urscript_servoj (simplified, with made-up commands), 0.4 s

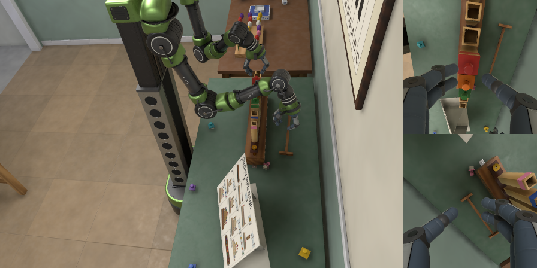R joints 0 11 109 -18 -93 -155, 534 -251 313, -15 3 -99, -84 52 14, 34, tips 0 -26 145, 12 25 146, -12 25 147. L joints -40 2 134 -26 -102 -152, 398 19 389, 1 1 -100, 100 2 1, 35, tips 0 27 145, 12 -25 147, -12 -25 147. Torso joints 783. Base. Camera 495 -1275 1481, -21 62 -76, 98 16 -14
right: servoj([-0.0004, 0.1993, 1.8998, -0.3195, -1.6305, -2.7021])
right: rq_move(186)
right: set_thumb([0.000, -0.026, 0.145])
right: set_index([0.012, 0.025, 0.146])
right: set_middle([-0.012, 0.025, 0.147])
left: servoj([-0.6998, 0.0367, 2.3369, -0.4567, -1.7766, -2.6606])
left: rq_move(185)
left: set_thumb([0.000, 0.027, 0.145])
left: set_index([0.012, -0.025, 0.147])
left: set_middle([-0.012, -0.025, 0.147])
set_torso([0.783])
set_base([0.000, 0.000, 0.0000])

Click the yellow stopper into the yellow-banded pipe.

right: set_index([0.012, 0.026, 0.146])
right: set_middle([-0.012, 0.026, 0.146])
left: servoj([-0.7004, 0.0606, 2.3518, -0.4608, -1.8121, -2.6782])
left: rq_move(186)
left: set_thumb([0.000, 0.027, 0.146])
set_base([0.000, 0.000, 0.0001])
